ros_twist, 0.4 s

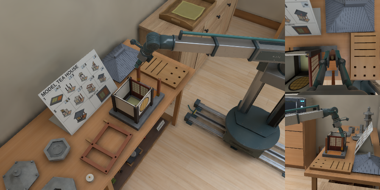R 553 -763 215, 0 -41 -91, -100 -1 0, 15. Base. Camera 1373 -176 1182, -52 -35 -78, -56 83 0

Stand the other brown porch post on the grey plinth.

twist: {linear: {x: 0.001, y: 0.000, z: -0.009}, angular: {x: 0.00, y: 0.00, z: 0.00}}
gripper: {position: 0.000}
cmd_vel: {linear: {x: 0.000, y: 0.000}, angular: {z: 0.000}}
